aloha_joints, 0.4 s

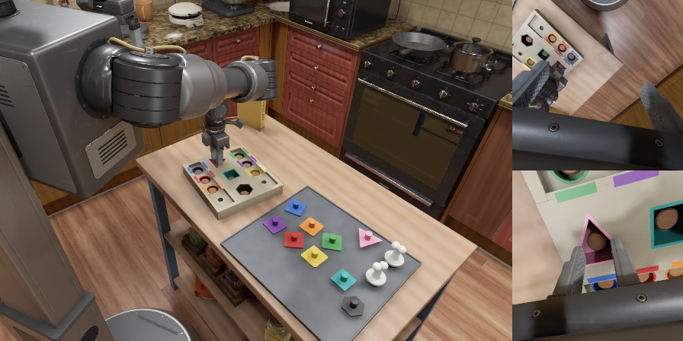R joints 71 11 -104 71 -67 -12 5, 529 -120 52, 0 0 -100, -58 -81 0, 32. L joints 136 5 -92 125 -61 37 -141, 315 15 490, 0 0 -100, 0 100 0, 110. Torso joints 914. Base. Camera -353 -615 832, 72 28 -64, 38 -92 2
[2.373, 0.083, -1.612, 2.183, -1.065, 0.648, -2.456, 1.00, 1.243, 0.200, -1.819, 1.239, -1.172, -0.203, 0.092, 0.29, 0.914, 0.000, 0.000, 0.000]

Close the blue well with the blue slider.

[2.373, 0.081, -1.612, 2.182, -1.065, 0.649, -2.455, 1.00, 1.274, 0.275, -1.809, 1.352, -1.199, -0.210, 0.087, 0.29, 0.914, 0.000, 0.000, 0.000]
